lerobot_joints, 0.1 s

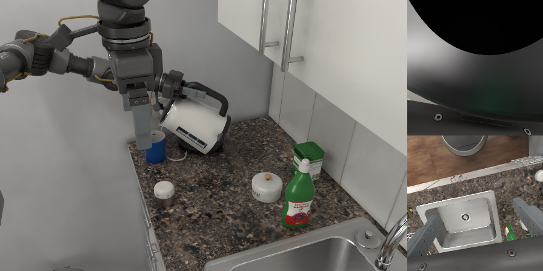R joints 156 -6 -118 98 -37 60 -153, 386 46 503, 0 0 -100, 0 100 0, 110. L joints 74 74 -101 77 14 21 87, 666 550 275, 89 -41 -21, 42 91 0, 24. Torso joints 907. Camera 328 -443 785, 27 80 -54, 94 -33 -1
{"right_j1.pos": 156.4, "right_j2.pos": -6.3, "right_j3.pos": -118.2, "right_j4.pos": 98.1, "right_j5.pos": -37.3, "right_j6.pos": 59.6, "right_j7.pos": -152.8, "right_grip.pos": 100, "left_j1.pos": 74.1, "left_j2.pos": 74.3, "left_j3.pos": -101.0, "left_j4.pos": 76.9, "left_j5.pos": 14.1, "left_j6.pos": 21.4, "left_j7.pos": 86.8, "left_grip.pos": 22, "t1.pos": 907.5}

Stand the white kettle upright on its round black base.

{"right_j1.pos": 156.3, "right_j2.pos": -5.9, "right_j3.pos": -117.9, "right_j4.pos": 98.8, "right_j5.pos": -37.3, "right_j6.pos": 59.1, "right_j7.pos": -152.5, "right_grip.pos": 100, "left_j1.pos": 79.8, "left_j2.pos": 72.3, "left_j3.pos": -101.3, "left_j4.pos": 76.4, "left_j5.pos": 2.0, "left_j6.pos": 19.8, "left_j7.pos": 84.9, "left_grip.pos": 0, "t1.pos": 909.5}
